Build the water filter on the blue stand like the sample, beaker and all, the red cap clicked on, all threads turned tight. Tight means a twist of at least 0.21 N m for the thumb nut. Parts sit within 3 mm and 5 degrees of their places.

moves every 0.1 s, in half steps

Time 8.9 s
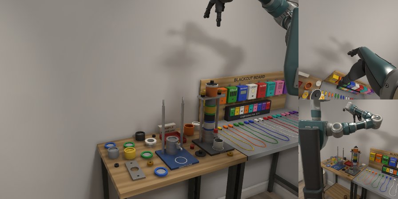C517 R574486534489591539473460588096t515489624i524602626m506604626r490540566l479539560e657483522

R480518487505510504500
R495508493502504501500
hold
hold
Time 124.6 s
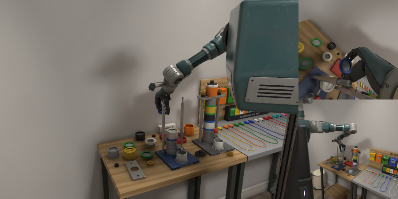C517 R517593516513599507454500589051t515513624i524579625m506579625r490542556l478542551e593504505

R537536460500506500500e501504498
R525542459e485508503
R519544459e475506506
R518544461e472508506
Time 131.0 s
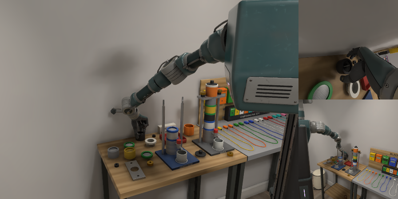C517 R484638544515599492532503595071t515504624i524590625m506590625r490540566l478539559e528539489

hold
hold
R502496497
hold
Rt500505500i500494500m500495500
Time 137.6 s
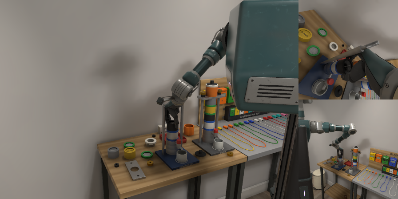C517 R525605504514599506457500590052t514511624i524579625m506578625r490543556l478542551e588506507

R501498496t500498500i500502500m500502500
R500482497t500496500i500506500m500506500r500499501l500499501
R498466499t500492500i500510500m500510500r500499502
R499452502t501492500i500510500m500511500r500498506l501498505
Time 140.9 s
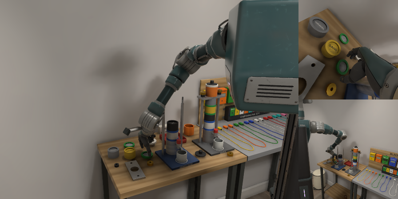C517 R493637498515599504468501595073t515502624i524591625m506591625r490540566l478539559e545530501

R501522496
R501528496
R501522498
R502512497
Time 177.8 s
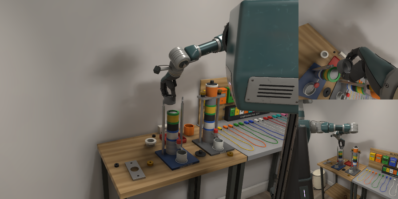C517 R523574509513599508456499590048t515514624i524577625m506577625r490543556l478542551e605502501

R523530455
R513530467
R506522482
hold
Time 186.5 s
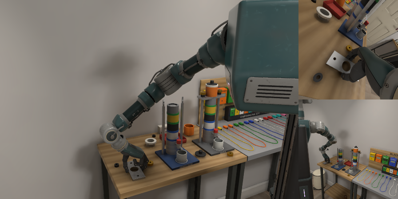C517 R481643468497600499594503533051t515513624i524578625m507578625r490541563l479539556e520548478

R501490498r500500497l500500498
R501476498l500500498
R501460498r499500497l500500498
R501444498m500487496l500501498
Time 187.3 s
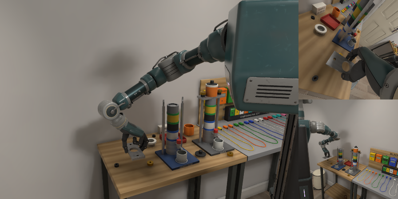C517 R481616468497600499594503533050t515512625i524577626m506577625r490541557l478541552e524536489

R501364498e503416535
R501364498500498500500r500501499l500501499e494392531
R502364501e491380524
R505366504500494500500e496374518
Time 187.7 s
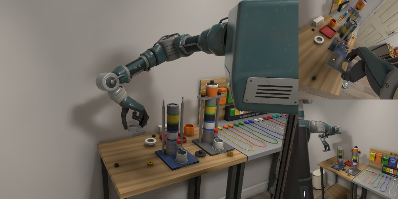C517 R482589468496600499594504535050t514512624i524577626m506578625r490542556l478542551e524516495

R512376514501484498500e512394517
R519390525501470498500e532424518
R524410537500456497500e545450523
R528430545500448497500
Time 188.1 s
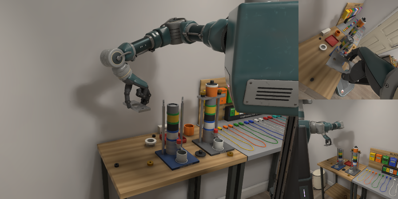C517 R486568474497600499583503556050t514512624i524577626m506578625r490542556l478542551e530499499

R532442550500442500500
R538460552500440500500
R543468552501438498500
R549476551501438498500
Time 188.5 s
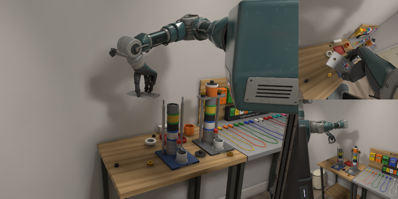C517 R493560485497600498552503585050t514512624i524577626m506578625r490542556l478542551e546496505

R553484549502438501500
R558492549502438501500
R563500547501438498500
R565504546501438498500
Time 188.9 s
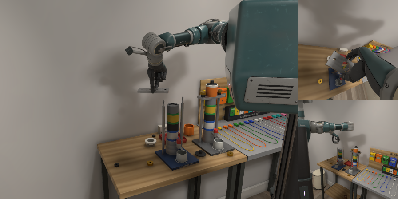C517 R505559496497600499511502599050t514512624i524577626m506578625r490542556l478542551e572500509

R566508542500438500500t503528495r499501499
R568512536500440500500
R566516526500448500500e647556440
R562518515502456501500
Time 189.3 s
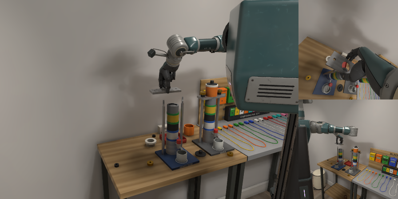C517 R518562503497600499473500596050t515512625i524577626m506577625r489543556l478542551e604511501

R554520502502466501500
R549524496501472498500
R531524494501484498500e551514461
R514524496500492500500e525508479
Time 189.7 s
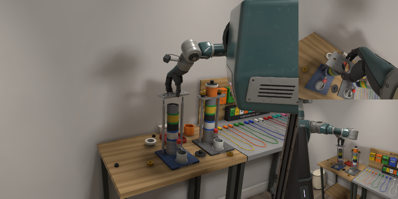C517 R526566503497600500457499590050t515512625i524577626m506577625r489543556l478542551e621516490

R501514498
hold
R498500499
hold
hold
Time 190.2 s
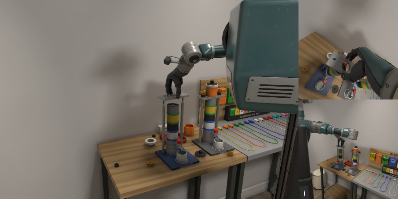C517 R526568503497600499457499590050t515512625i524577626m506577625r489543556l478542551e621516489

hold
R497500500
hold
R497500500502502501500
R498500499
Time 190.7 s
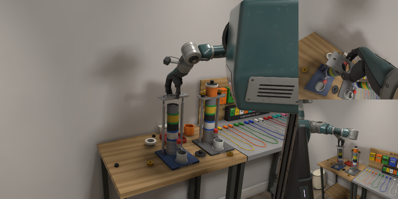C517 R526568504497600500458499591050t515512625i524577626m506577625r489543556l478542551e621516490

R500504497
R500512497
R500522497
R500528497
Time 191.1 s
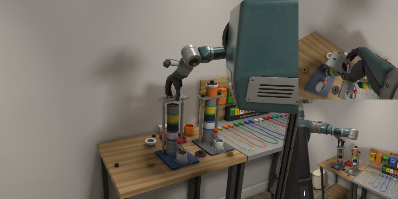C517 R526572504497600500458499591050t515512625i524577626m506577625r489543556l478542551e621515490

R500530497e500504500
R500528497
R500524497
R500514497
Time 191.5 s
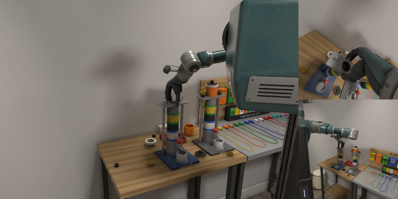C517 R526577504497600500458499591050t515512625i524577626m506577625r489543556l478542551e620516491

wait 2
Rt501514499i499493499m500493499
Rt499500500i500499500m500499500
Rt500499500i500501500m500501500
Rt500499500i500502500m500502500
Rt500499500i500503500m500502500
Rt500498500i500503500m500503500
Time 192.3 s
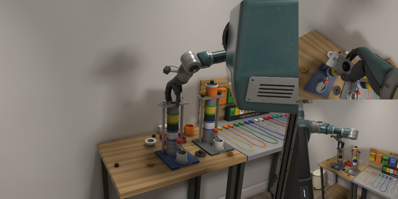C517 R526577504497600500458499591055t515509625i524580626m506580625r489543556l478542551e620515491

R498498499t500494500i500509500m500508500r500498504l501498503
Rt500495500r500499504l500499503
Rt500498500i500505500r500498507l501497504
Rl501499505
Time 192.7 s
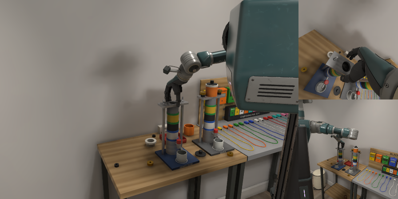C517 R526577504497600500458499591068t515504625i524588626m506587625r490541560l478540554e620515491

Rr500500504l500500503
Rr500500502l500500503
Rr500500502
Rl501499502
R500492497r500500502
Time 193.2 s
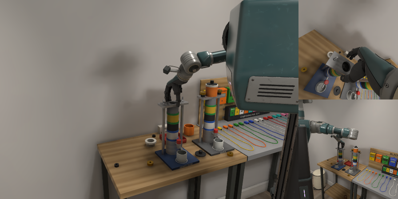C517 R526577504497600500458499591067t514505625i524588626m506587625r490541565l478539558e620515491

R499476502
R498462503
R495454506e508502496
R483458505e492504507
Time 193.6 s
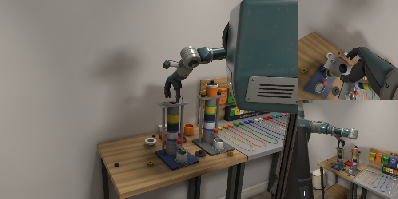C517 R525571505497600500458498591067t514505625i524588626m506587625r490541566l479539559e620515490

R467468500e473500522
R443480488e441488543
R419492480e410474559
R401508470e382464565
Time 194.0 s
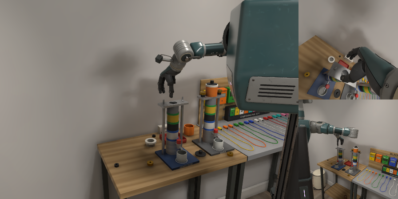C517 R516566504497600500458499591067t514505625i524588626m506587625r490541566l479539559e609513498

R395530466
R397554462500498500500
R404574460
R411588458
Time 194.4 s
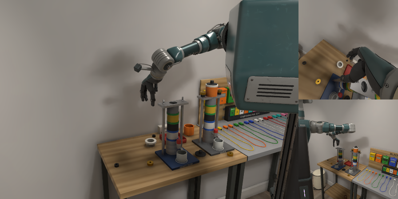C517 R495576497497600499457500590067t515505625i524588626m506587625r490541566l479539559e579504508

R418596458500498500500
R421598458
R425598456
R425598453e378546468
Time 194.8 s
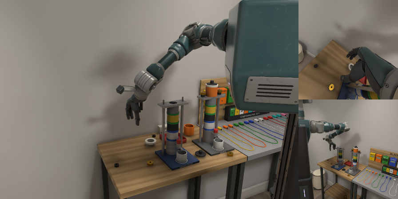C517 R478596488498600498456501590067t515505625i524588626m506587625r490541566l479539559e548505506

R427598450499498502500
R432594451
R441586456
R454576464502500501500
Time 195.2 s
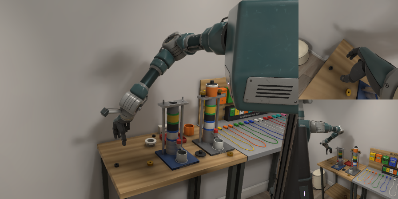C517 R464616479498600497456502590067t515505625i524588626m506587625r490541566l479539559e528516497

R472566478
R485562490
R494568501
R499566502
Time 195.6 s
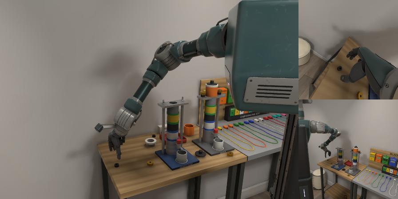C517 R459630477498600497456502590067t515505625i524588626m506587625r490541566l479539559e521525490

R502552501
R501530498
R501512498
hold
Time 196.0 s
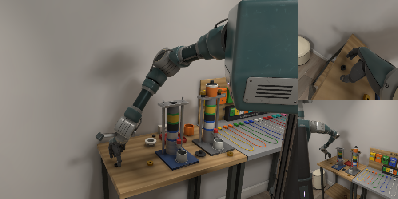C517 R459638477498600497456502590067t515505625i524588626m506587625r490541566l479539559e519530488

R501498498
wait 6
R504500498500498500500t500505500i500496500m500494500
R505504497t500510500i500490500m500489500
R505512497t500511500i500490500m500488500
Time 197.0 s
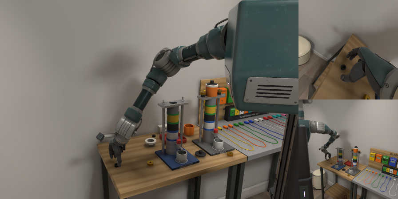C517 R459638477498600497455502589059t515509625i524584626m506582625r490541566l479539559e520530488

R502520497t500510500i500489500m500488500
R502522497t500510500m500495500
R502518497t500508500i500494500m500495500
R500510497t500503500i500495500m500497500
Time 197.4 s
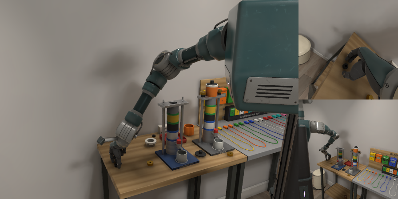C517 R460642477498600497455502589036t515522625i524573626m506572625r490541566l479539559e519533486

Ri500498500m500499500
Rt501507499i499495499m500496499r500500499
Rt501513497i499493498m500494498r500500497l501500497
hold
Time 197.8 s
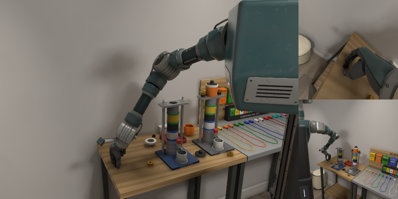C517 R459643477498600497455502589024t515528624i523567625m506567625r490541565l479539559e519534486

Rt501513496i499492498m500493498r500500497
Rt501512496i499493498m499493498r500500497l501500497
R501492498
R501484498t501511497i500493499m500494498r500500497
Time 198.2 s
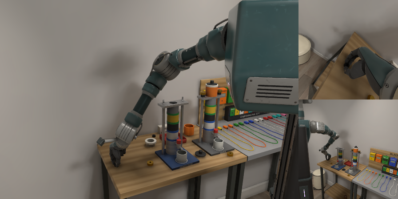C517 R459643477498600497455502589013t516535622i523563624m506563623r490540561l479539555e519534486

R502470501r500501497l500500498
R502456501t501512496i499492498m500494498
R498432506t501513496i499492498m500492498r500501497l500501498e509452525
R497406508i498491498
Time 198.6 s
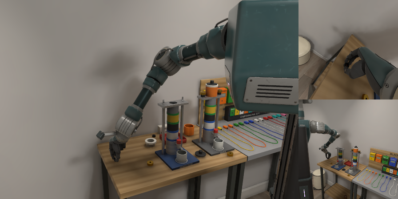C517 R459634478498600497455501589012t516535622i524562624m506562624r490541558l479539553e520528489

R494382511r500501498
R496372512t501514495l500501499
R494368513
R493366512
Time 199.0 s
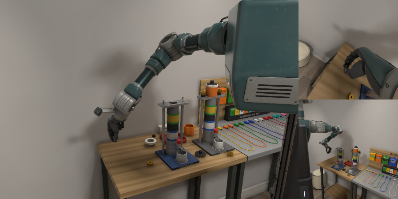C517 R458609480497600498455501589012t516534623i523561625m506561624r490542557l479541551e527513497

R493370512
R497374513500502500500
R508390516501506498500e538446517
R524410519501512498500
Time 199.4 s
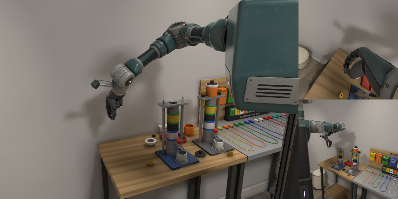C517 R458584484497600498456501590012t516535623i523561625m506562624r490542556l478541551e535501502

R544436522500520500500
R566456529500528500500
R589470539500538500500
R605472547500548500500
